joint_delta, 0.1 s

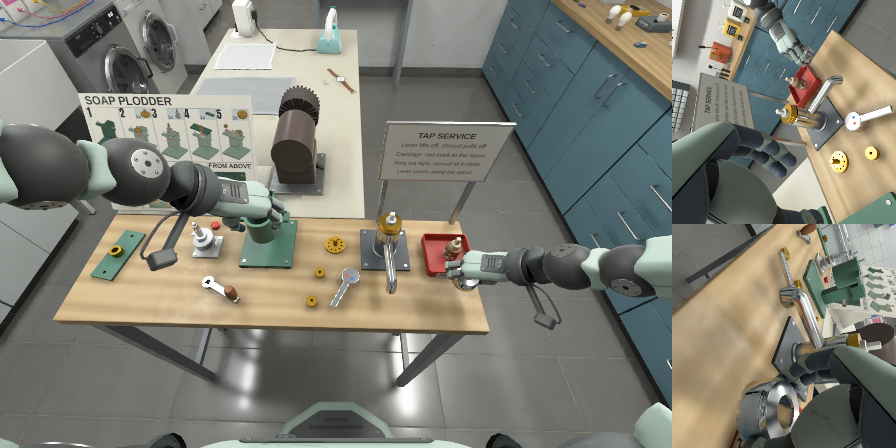R joints 143 46 -14 123 -16 -7 -119, 413 -280 72, 28 -8 -96, 29 96 1, 48, tips 13 9 104, 20 70 105, 5 69 105, -9 35 49. L joints 169 26 12 132 -4 -15 -79, 414 128 260, 28 7 -96, -24 97 0, 40, tips 13 -13 105, 20 -65 105, 5 -66 105, -8 -33 55. Torso joints 820. Base. Head 0 53. Camera 127 -1 645, 60 0 -80, 0 -100 0

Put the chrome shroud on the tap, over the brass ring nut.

R525448563506530500587486t501522496i499489499m500488497r500501499 L499500500499500500499501t500501500m500500500r500500500 B500500500
